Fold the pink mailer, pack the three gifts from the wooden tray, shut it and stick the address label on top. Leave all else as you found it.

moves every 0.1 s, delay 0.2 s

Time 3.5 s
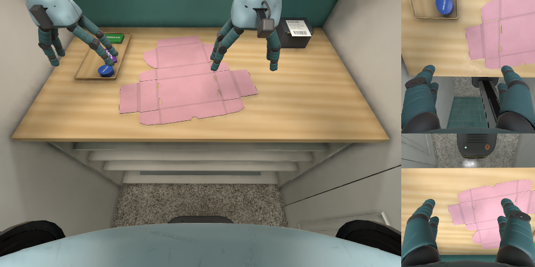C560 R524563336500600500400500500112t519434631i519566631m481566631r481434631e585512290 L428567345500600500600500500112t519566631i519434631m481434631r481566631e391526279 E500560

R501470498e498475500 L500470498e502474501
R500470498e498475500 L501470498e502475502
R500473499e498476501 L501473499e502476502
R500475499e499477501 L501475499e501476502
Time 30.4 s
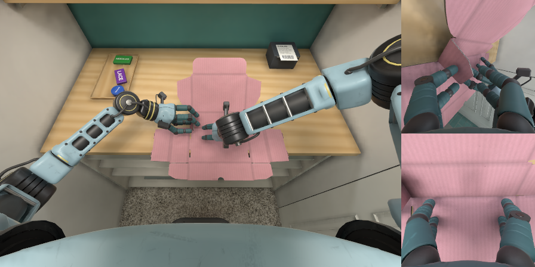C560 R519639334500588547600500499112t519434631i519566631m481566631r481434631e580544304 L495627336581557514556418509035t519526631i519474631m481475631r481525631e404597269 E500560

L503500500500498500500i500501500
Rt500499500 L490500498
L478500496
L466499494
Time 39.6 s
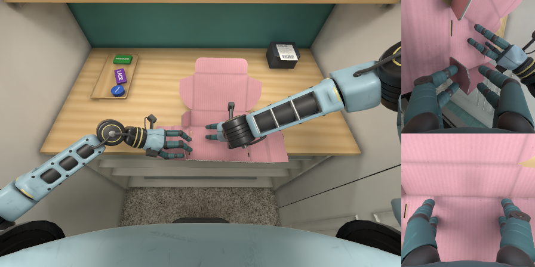C560 R523639334500586550600500500112t519434631i519566631m481567630r481433631e583544302 L487629315582557504557418503035t519526631i519474631m481475631r481525631e395596256 E500560

Rm500486504r500513504 L525497499500508500500
Rm500486504r500514504 L517499497
L508499499
L496500501
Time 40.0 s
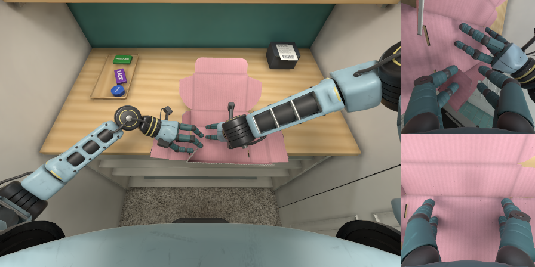C560 R523639334500586550600500500112t519434631i519566631m481567631r481433631e583544302 L497628317582557493557418495035t519526631i519474631m481474631r481525631e402598263 E500560

Rm500486504 L486499504
L476499506
Rr500515504 L469499507500499501500m500501500
L461502502500496502500
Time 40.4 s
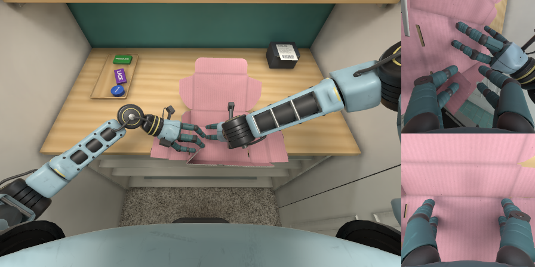C560 R523639334500586550600500500112t519434631i519566631m481567631r481433631e583544302 L494628318582557493557418495035t519526631i519474631m481475631r481525631e400597262 E500560

Rm500485505 L455505496500493503500m500500499
L452507489500490503500m500499500
L453509484500489504500
Rr500515505 L461510475500490504500
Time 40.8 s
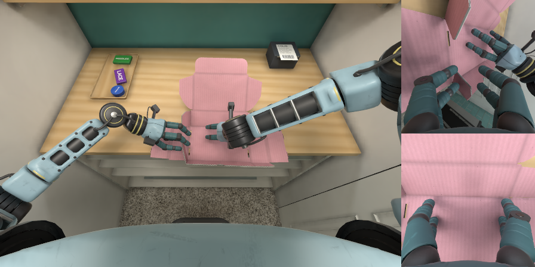C560 R523639334500586550600500500112t519434631i519566631m481567631r481433631e583544302 L478629318580559500559420499035t519526631i519474631m481475631r481525631e390591255 E500560

L471510467500492504500
Rm500484505 L480509461500493503500e476463469
L485510461499495503500
L491516473499497502500
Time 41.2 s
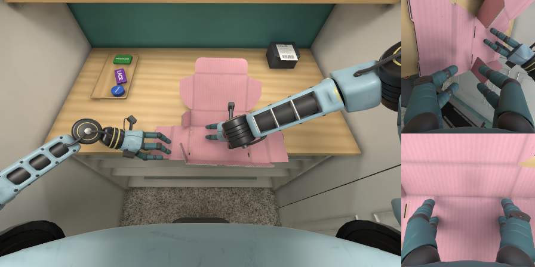C560 R523639334500586550600500500112t519434631i519566631m481567631r481434631e583544302 L465632307577563509563422506035t519526631i519474631m481474631r481525631e380579242 E500560

L497523488
L501524503
Rr500516505 L502520512
Rm500484505 L503511519
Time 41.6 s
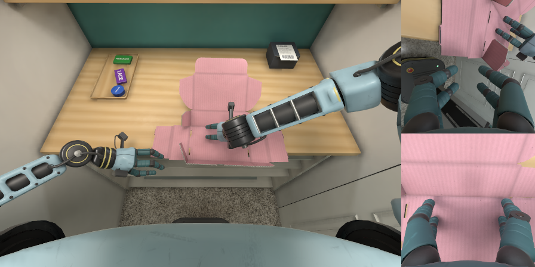C560 R523639334500586550600500500112t519434631i519566631m481567631r481434631e583544303 L463639301576564511563423509035t519526631i519474631m481474631r481525631e379577239 E500560

L503501523
Rm500483504 L502487519500502500500
L501477512500503501500
L503470512500505502500
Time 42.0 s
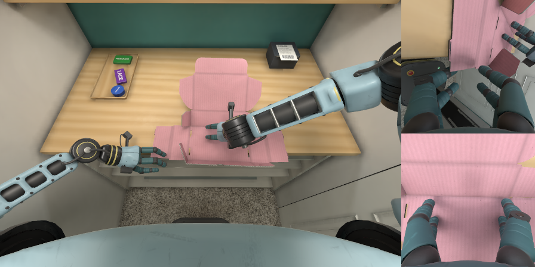C560 R523639334500586550600500500112t519434631i519566631m481567631r481434631e583544303 L463642308576564510563423509035t519526631i519474631m481474631r481525631e382583242 E500560

L506467518500506503500
L511466526500507503500
Rm500484505r500516504 L515467530500508504500i500501500
L521467532500508505500
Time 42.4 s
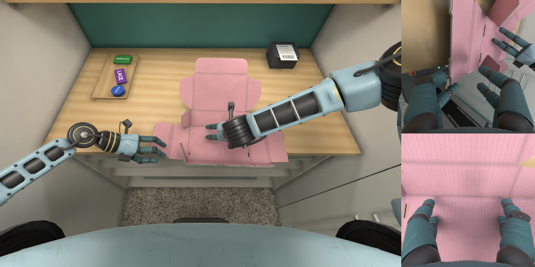C560 R523639334500586550600500500112t519434631i519566631m481565631r481434631e583544303 L464631313575566505566425505036t519526631i519473631m481474631r481525631e383583249 E500560

Rm500485505 L527467529500507505500m500502500
L535468521501505504500
L542472511m500503499
L548479503501501498500i500502500
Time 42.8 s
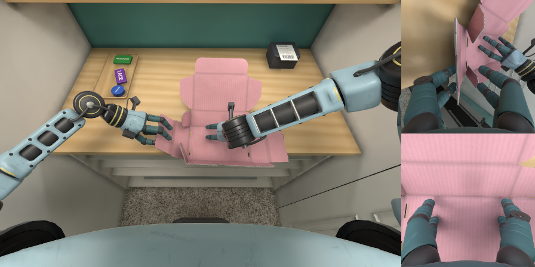C560 R523639334500586550600500500112t519434631i519566631m481566631r481434631e583544302 L472620324571570498570429499036t519526631i519474631m481473631r481525631e391588263 E500560

L550487500500500495500
L549494498500500492500m500502500
L546499498500500489500
L537503498500499489500
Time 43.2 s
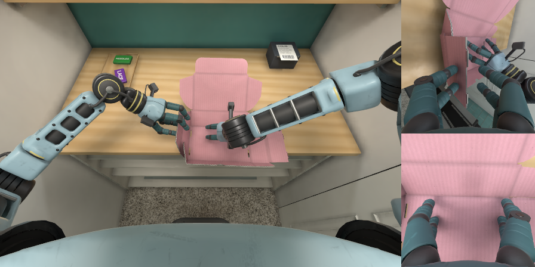C560 R523639334500586550600500500112t519434631i519566631m481566631r481434631e583544303 L488613325573569497568427497035t519526631i519474631m481475631r481525631e400591271 E500560

L528505498500499492500
Rr500515505 L516504499500500495500
Rm500485504 L507501499500500498500
L494498500500500501500
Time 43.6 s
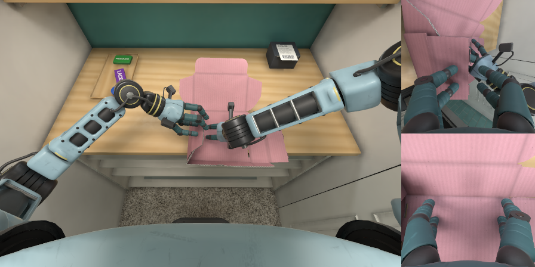C560 R523639334500586550600500500112t519434631i519566631m481566631r481434631e583544302 L501613325580560497560420497035t519526631i519474631m481475631r481525631e405596272 E500560

L482494500500500504500m500499500
Rm500486504r500515504 L469492501500500507500i500501500m500499500
L461490502500500509500m500498500
L460485502500500512500i500499500
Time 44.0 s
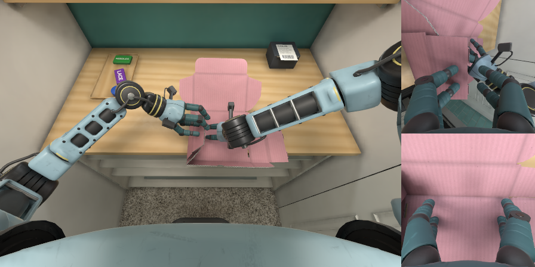C560 R523639334500586550600500500112t519434631i519566631m481565631r481434631e583544302 L497612325579561497561421497034t519526631i519475631m481476631r481525631e402593271 E500560

Rm500487504 L465477501500500515500
L476472501501500515500
L488472500501500513500e500485516
L496481500500500509500
